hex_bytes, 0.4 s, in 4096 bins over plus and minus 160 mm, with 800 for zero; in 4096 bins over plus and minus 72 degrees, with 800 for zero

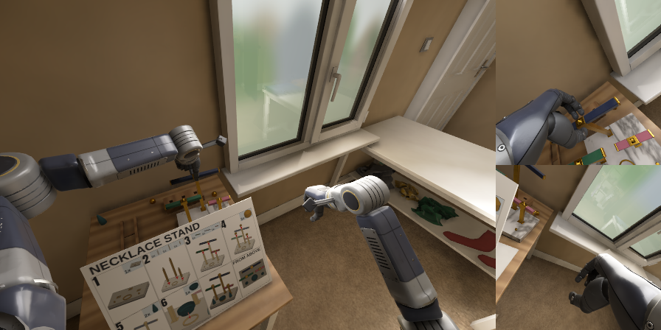R 200 506 371, 0 100 0, -23 0 97, 11, tips 15 29 124, 15 65 125, 6 43 74, -10 40 66, -22 39 60. L -191 465 512, 0 100 0, 42 0 -91, 23, tips 14 -28 124, 24 -66 125, 6 -66 125, -10 -40 61, -22 -39 56. Base. Head 4 39. Camera 1435, 0 64 77, 100 0 0

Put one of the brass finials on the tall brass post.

800800800800800800E3B8008008008008008008008008008008008008008008007FB8097B0800800800C0C8008008008008008008008008008017FC81D7FC7FF812800800800800800
